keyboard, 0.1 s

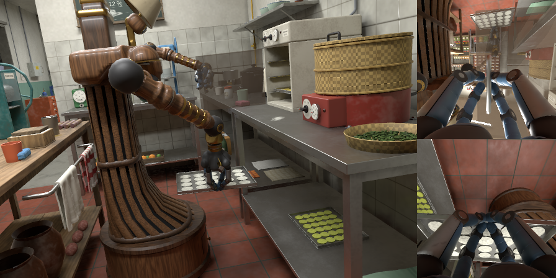R -15 511 1329, -3 98 20, -81 -14 57, 5, tips 0 -13 177, 11 -2 177, -1 12 177, -11 1 178. L -44 108 2042, -8 31 -95, 72 67 16, 17, tips 0 18 179, 18 0 179, 0 -18 179, -18 0 179. Camera 877, -2 22 98, 99 11 0

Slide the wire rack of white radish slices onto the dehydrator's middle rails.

R> r6 x5 L> x1
